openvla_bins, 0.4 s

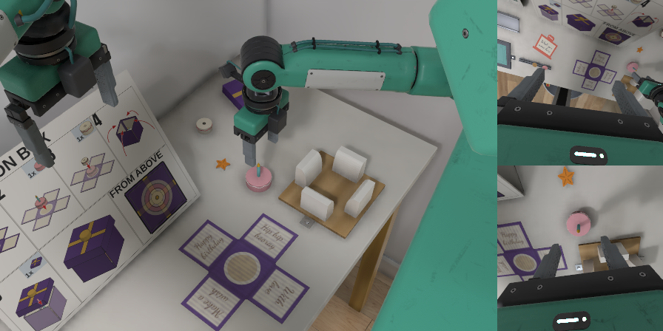R 26 -34 1027, 2 64 77, 60 -62 51, 65. L -215 -51 662, 2 64 77, 51 -67 54, 110. Base. Camera 885, -2 -63 -77

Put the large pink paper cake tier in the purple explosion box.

124 137 139 127 131 129 151 128 128 128 128 128 128 255 128 128 128
